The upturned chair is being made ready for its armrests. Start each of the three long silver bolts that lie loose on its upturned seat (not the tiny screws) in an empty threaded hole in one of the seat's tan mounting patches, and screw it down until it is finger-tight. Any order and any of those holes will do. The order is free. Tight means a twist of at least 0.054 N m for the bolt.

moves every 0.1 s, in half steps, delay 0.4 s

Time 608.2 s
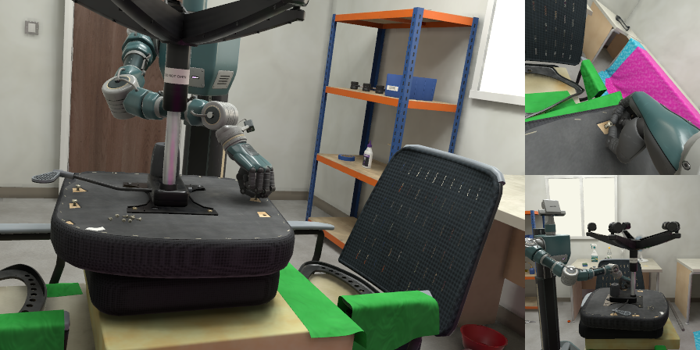C512 R505582562507600495583492444000t516536606i519551607m507545575r490541566l478540559e409536619

Rt497499500i504502500
Rt493501500i507499500
Rt492502500i507497500
R499500502t495502500i504496500
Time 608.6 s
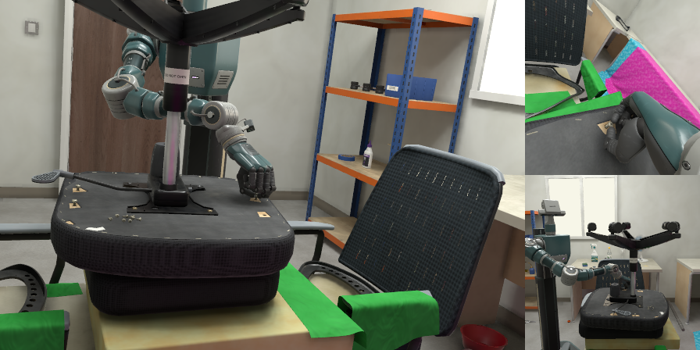C512 R505582563507600495583491445005t518531606i519557607m507545575r490541566l478540559e409536619

Rt499503499i500495499
Rt503505499i497494499
Rt504506498i496494498
Rt504504500
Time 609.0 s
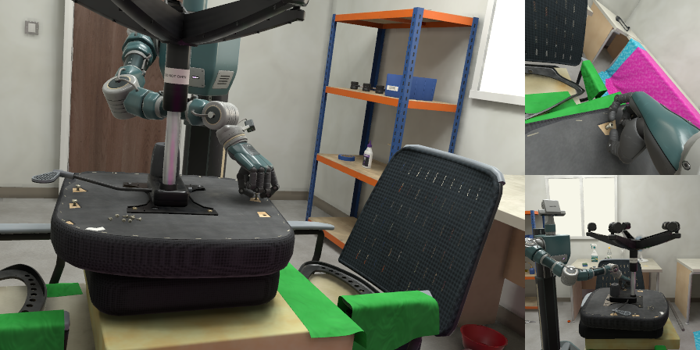C512 R506582563507600495583491445003t510532607i526555608m507545575r490541566l478540559e409536619

hold
Rt503502499i498497498
Rt504501498
Ri497498498
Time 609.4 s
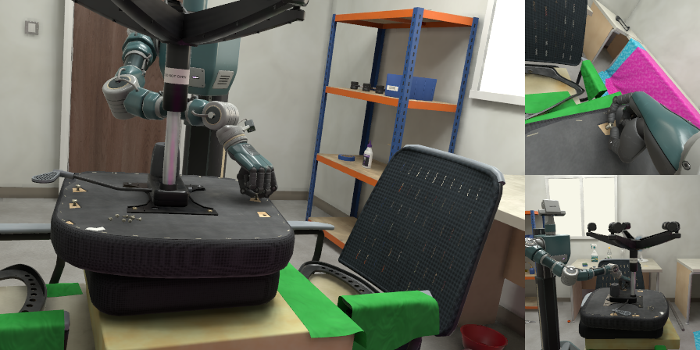C512 R506582563507600495583491445000t512536606i524551608m507545575r490541566l478540559e409536619

Rt505502499
Rt505502499
R500498504i499497499
Rt504502499
Rt502497500i498503500
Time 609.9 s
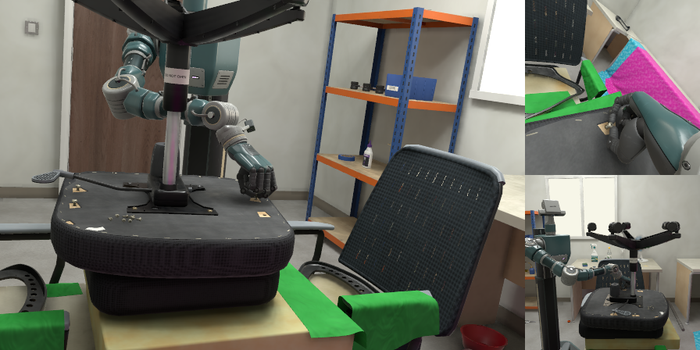C512 R505582563507600495583492444000t515536606i521552607m507545575r490541566l478540559e409536619

Rt502496500i498506500
Rt502496500i499506500
Rt498498500i502503500
Rt495500500i506500500
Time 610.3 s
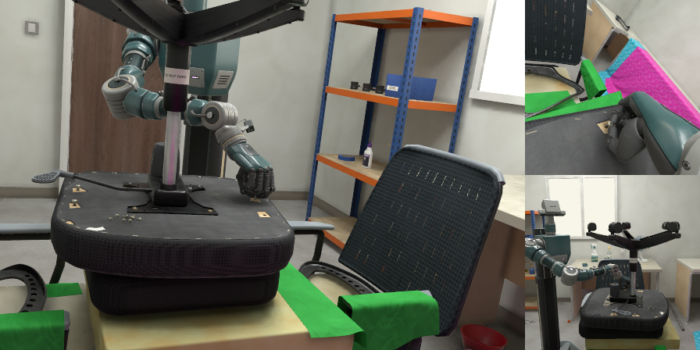C512 R505582562507600495583492444000t517536606i520552608m507545575r490541566l478540559e409536619

Rt492501500i508498500
Rt493502500i505497500
Rt497503500i502496499
Rt501505500i498494499
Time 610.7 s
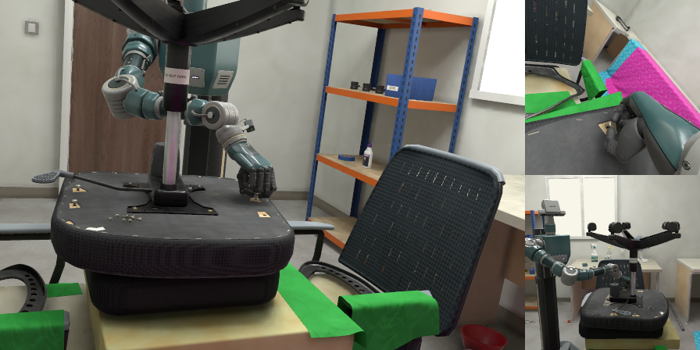C512 R505582563507600495583491445005t517531606i520558608m507545575r490541566l478540559e409536619

Rt504506499i496493498
Rt504504500
hold
Rt504502499
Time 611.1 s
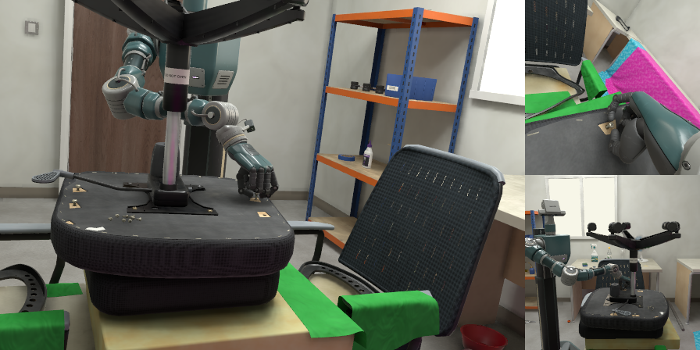C512 R505582563507600495583491445001t510534606i526554607m507545575r490541566l478540559e409536619

Ri498497499
Rt504501498i497497498
Rt505501499
Ri497498498
